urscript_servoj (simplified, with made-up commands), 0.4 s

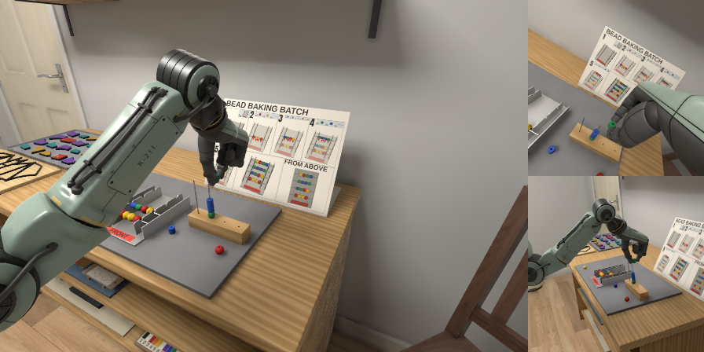R joints 28 14 115 19 -95 -8, 589 -162 931, 3 17 -98, 99 -16 1, 2, tips 19 41 149, 21 72 150, 8 53 79, -14 50 70. Torso joints 636. Base. Camera 90 -430 1208, 85 27 -45, 30 -95 1
servoj([0.4874, 0.2519, 2.0032, 0.3313, -1.6542, -0.1343])
rq_move(250)
set_thumb([0.019, 0.041, 0.149])
set_index([0.021, 0.072, 0.150])
set_middle([0.008, 0.053, 0.079])
set_ring([-0.014, 0.050, 0.070])
set_torso([0.636])
set_base([0.000, 0.000, 0.0000])

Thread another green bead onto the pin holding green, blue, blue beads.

servoj([0.4760, 0.2501, 2.0071, 0.3209, -1.6571, -0.1244])
rq_move(254)
set_thumb([0.022, 0.048, 0.148])
set_index([0.022, 0.066, 0.148])
set_ring([-0.014, 0.050, 0.071])
